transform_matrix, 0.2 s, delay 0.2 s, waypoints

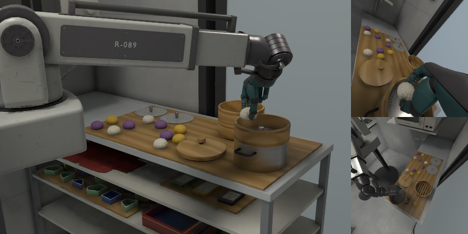R 651 -52 170, -3 10 -99, 56 83 7, 40, tips 15 18 122, 24 74 123, 6 73 123, -8 31 77, -18 32 69. Base. Camera -195 -826 523, 57 76 -31, 79 -61 -2
matrix: -0.831 0.556 -0.028 0.651 0.551 0.828 0.104 -0.052 0.081 0.071 -0.994 0.170; gripper: 0.040; thumb: 0.015 0.018 0.122; index: 0.024 0.074 0.123; middle: 0.006 0.073 0.123; ring: -0.008 0.031 0.077; little: -0.018 0.032 0.069
base: 0.000 0.000 0.000

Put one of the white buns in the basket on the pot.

matrix: -0.831 0.556 -0.028 0.649 0.551 0.828 0.104 -0.051 0.081 0.071 -0.994 0.146; gripper: 0.038; thumb: 0.015 0.020 0.122; index: 0.024 0.073 0.123; middle: 0.006 0.072 0.123; ring: -0.008 0.031 0.076; little: -0.017 0.032 0.070
